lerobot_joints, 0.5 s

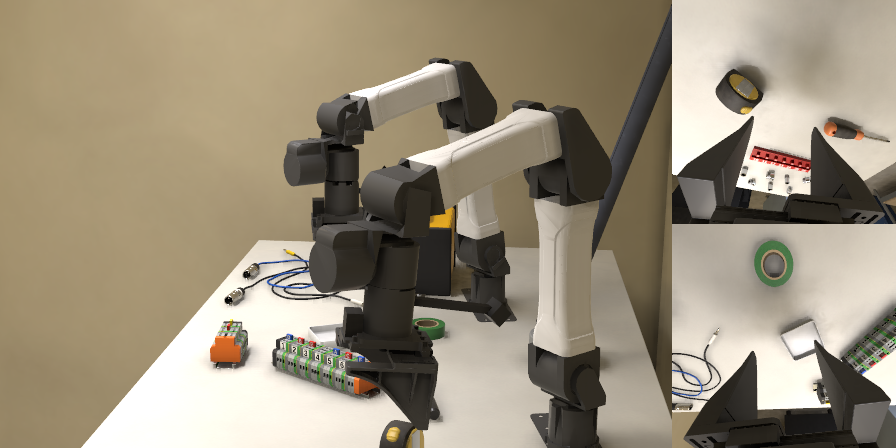R joints 27 8 96 76 89 28, 291 -153 123, 0 2 -100, 1 100 2, 75. L joints -29 2 103 70 89 -27, 283 445 119, 9 4 -100, -5 100 3, 75. Camera 434 1643 630, -5 -97 -24, -100 5 -1
{"right_j1.pos": 27.5, "right_j2.pos": 7.8, "right_j3.pos": 95.7, "right_j4.pos": 75.8, "right_j5.pos": 88.8, "right_j6.pos": 28.0, "right_grip.pos": 100, "left_j1.pos": -29.2, "left_j2.pos": 1.8, "left_j3.pos": 102.5, "left_j4.pos": 70.1, "left_j5.pos": 89.4, "left_j6.pos": -26.6, "left_grip.pos": 100}

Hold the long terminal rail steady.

{"right_j1.pos": 27.5, "right_j2.pos": 7.8, "right_j3.pos": 95.7, "right_j4.pos": 75.8, "right_j5.pos": 88.8, "right_j6.pos": 28.0, "right_grip.pos": 100, "left_j1.pos": -9.7, "left_j2.pos": -5.5, "left_j3.pos": 110.5, "left_j4.pos": 55.4, "left_j5.pos": 86.9, "left_j6.pos": -19.7, "left_grip.pos": 100}
